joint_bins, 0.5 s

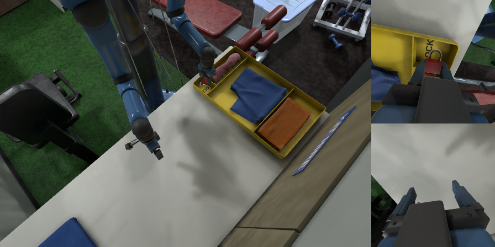R joints 21 -3 112 2 -103 -103, 410 -337 158, 11 0 -99, 98 -14 10, 94. L joints -13 -24 114 0 -90 -76, 278 168 70, 0 0 -100, -100 -1 0, 39. Torso joints 812. Base. Camera 783 -437 1206, -31 26 -91, 70 71 -4

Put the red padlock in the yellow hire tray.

128 128 128 128 128 128 255 130 129 124 128 132 125 80 128 128 128 128
